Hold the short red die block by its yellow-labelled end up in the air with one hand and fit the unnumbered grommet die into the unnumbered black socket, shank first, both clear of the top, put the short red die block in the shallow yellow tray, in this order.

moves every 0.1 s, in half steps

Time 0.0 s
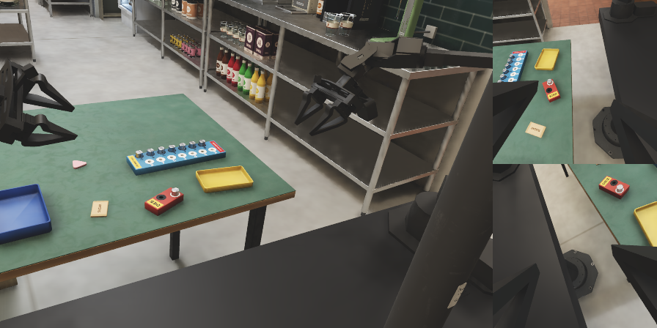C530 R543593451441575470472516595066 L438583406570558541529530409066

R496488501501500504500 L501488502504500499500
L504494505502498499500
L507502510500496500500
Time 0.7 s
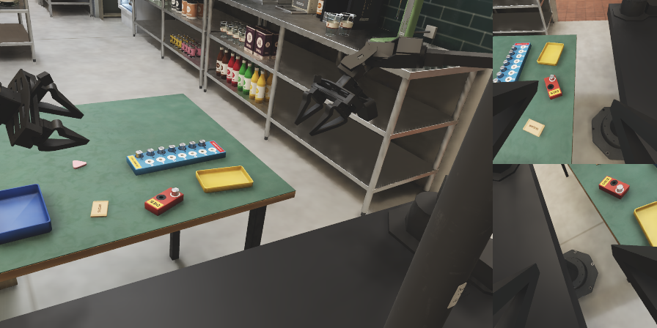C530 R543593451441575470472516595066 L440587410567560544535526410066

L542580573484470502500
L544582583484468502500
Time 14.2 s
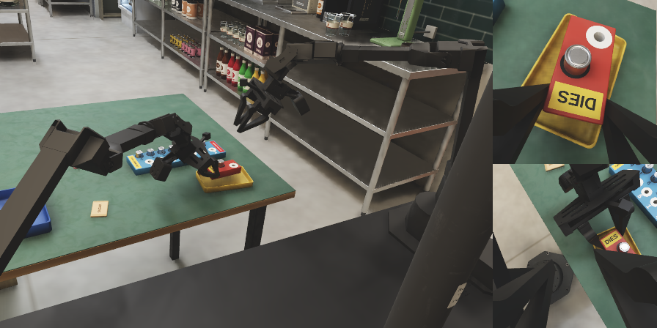C530 R508605470450586488484505599036 L496648484550581531550503414045

L513466509
hold
L513456511509500495500
L513438515513498494500
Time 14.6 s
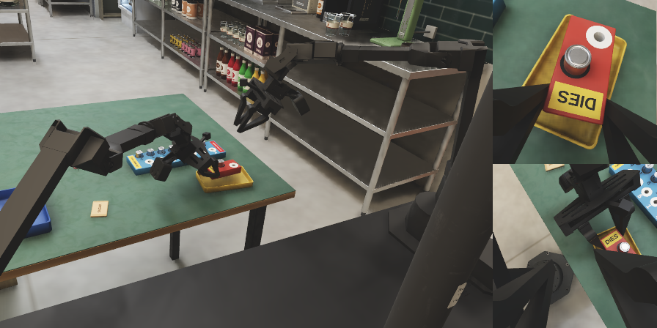C530 R508605470450586488484505599036 L496648484550581531550503414045

L510448514513496496500
L507484510510494497500
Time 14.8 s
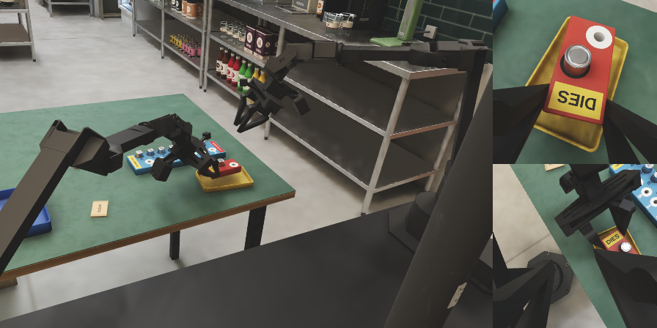C530 R508605470450586488484505599036 L496648485549581533551504414045

L506506507506494500500
L506508507506496498500
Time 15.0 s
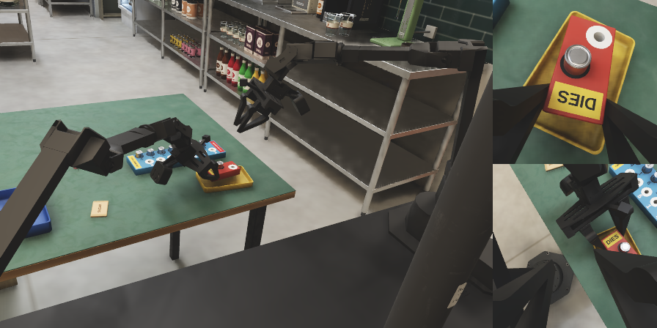C530 R508605470450586488484505599036 L496650485548580535553505415045

L507508504
L509506502
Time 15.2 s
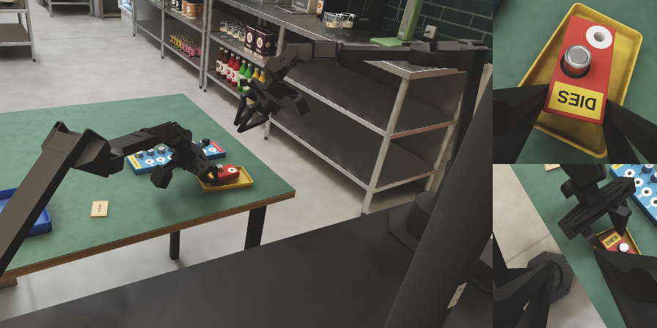C530 R508605470450586488484505599036 L496653485548581535553505415045

L509494504
hold
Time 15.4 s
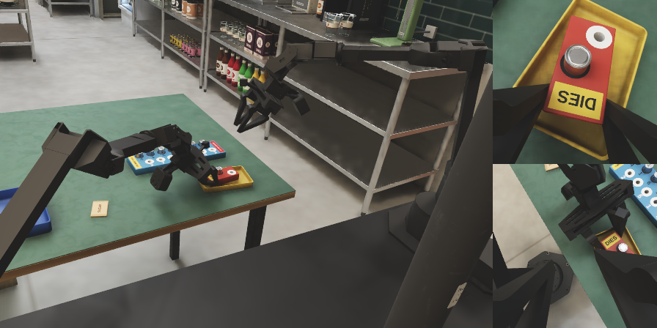C530 R508605470450586488484505599036 L495655485548581535553505416045

hold
hold
hold
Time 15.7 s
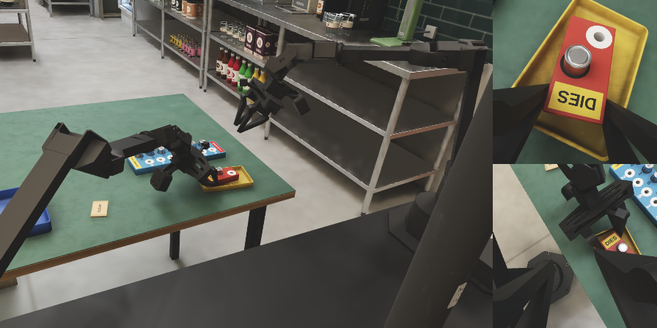C530 R508605470450586488484505599036 L495655485548581535553505416045

L510478505505502496510
hold
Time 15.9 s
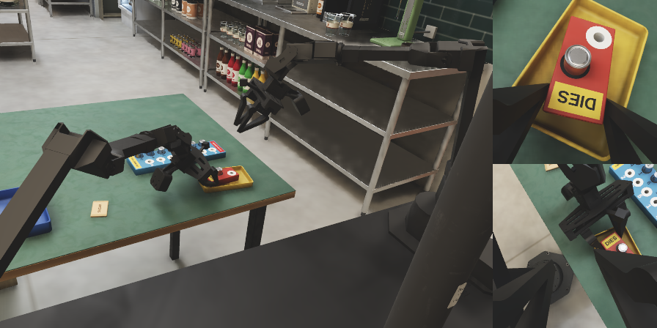C530 R508605470450586488484505599036 L496655485548581535553505416054

hold
hold
L505458509508500498500
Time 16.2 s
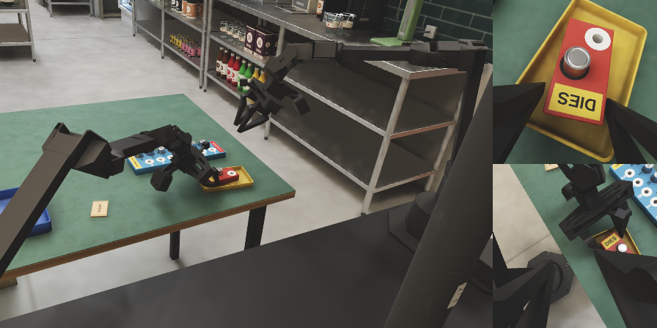C530 R508605470450586488484505599036 L496655485548580535553505415054

L501424516511498495500
L494392516513498494500
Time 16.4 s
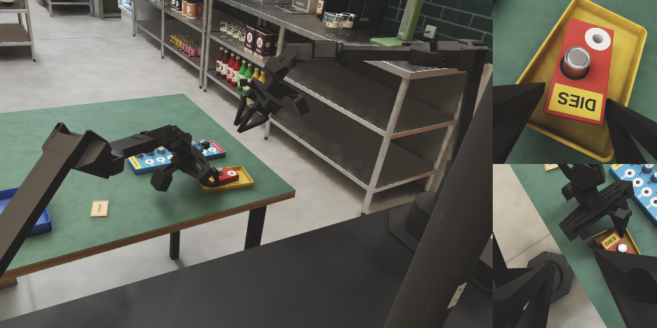C530 R508605470450586488484505599036 L496654485548580535553505415055

L487364512
L478342504
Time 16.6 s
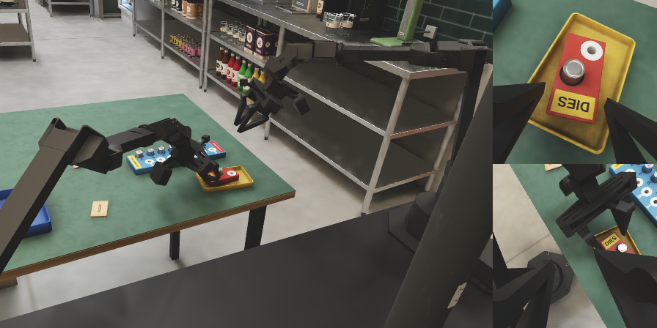C530 R508605470450586488484505599036 L495648485549579536553505415055

L467336493
L460340484512498497500
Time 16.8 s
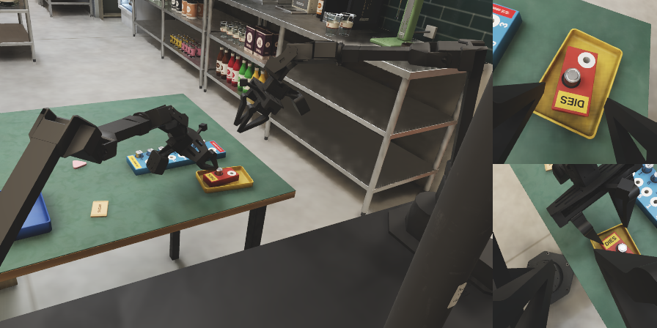C530 R508605470450586488484505599036 L494641484549579536553506415055

L459348480
L464368483
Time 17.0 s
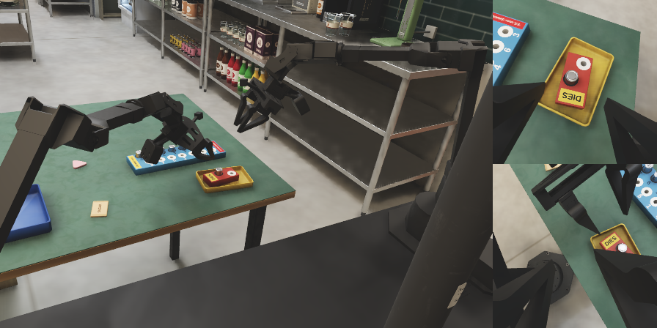C530 R508605470450586488484505599036 L491633482549579537554506416055

L472390489
L482414495
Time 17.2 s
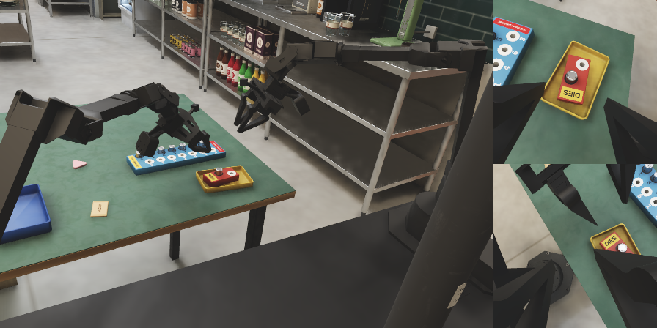C530 R508605470450586488484505599036 L488626480549579537554506416055

L489432499508500498500
hold
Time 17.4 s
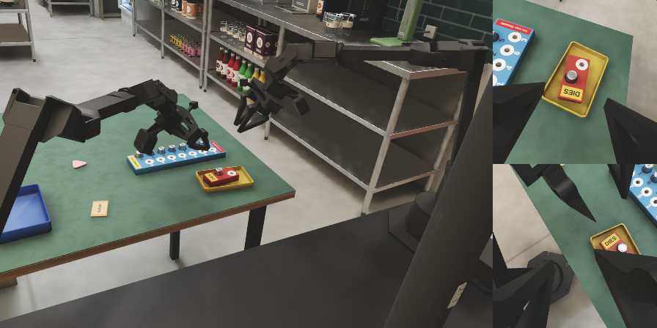C530 R508605470450586488484505599036 L487625480549579537553506416055

hold
hold
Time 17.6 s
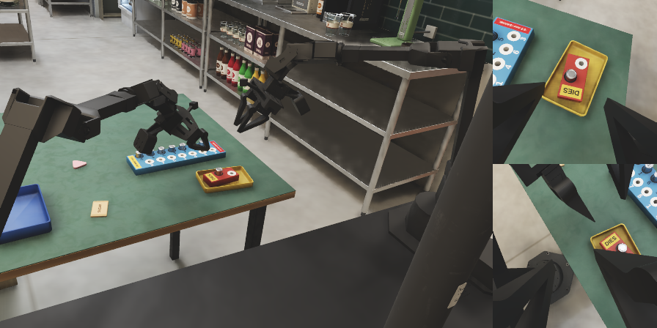C530 R508605470450586488484505599036 L487625479549579537553506416055

hold
L497444505
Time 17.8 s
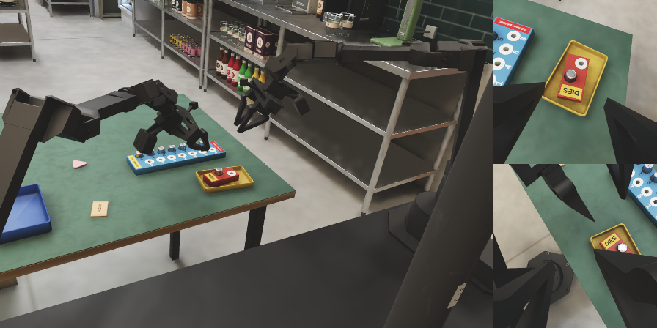C530 R508605470450586488484505599036 L487625479549579537553506416055

hold
hold
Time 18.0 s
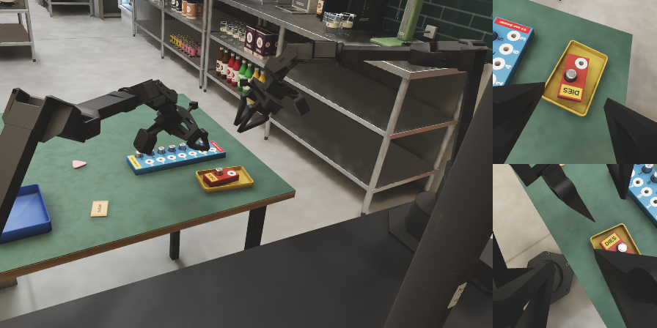C530 R508605470450586488484505599036 L487625479549579537553506416055

hold
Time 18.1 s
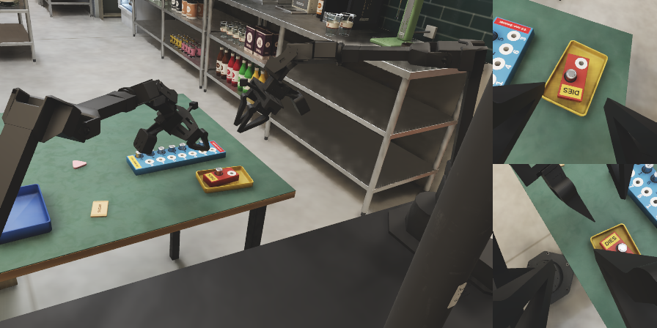C530 R508605470450586488484505599036 L487625479549579537553506416055

hold
hold
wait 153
done
